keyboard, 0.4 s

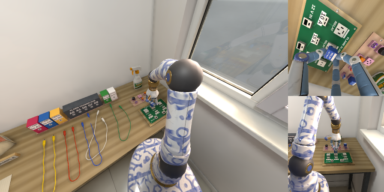R 60 595 493, -1 100 1, -55 -1 83, 16, tips 0 -36 146, 5 3 145, -6 3 146. Camera 1538, 0 73 69, 100 0 0

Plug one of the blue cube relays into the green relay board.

> d2 f4 s2
